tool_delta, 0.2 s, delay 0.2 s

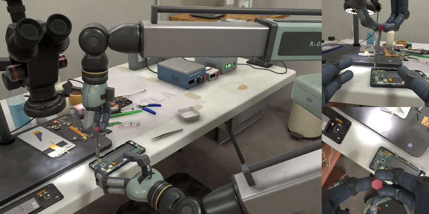R -179 386 603, -12 99 -2, 18 4 98, 3, tips 0 -12 129, 12 8 131, -12 9 130. L -131 443 550, -73 0 69, 69 0 73, 70, tips 0 44 144, 12 -43 145, -12 -43 145. Camera 509, -2 46 89, 100 3 0

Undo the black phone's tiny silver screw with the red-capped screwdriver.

R498500501500500386497t500508496i500493496m500492496 L500500500500500500499t500500500i500500500m500500500
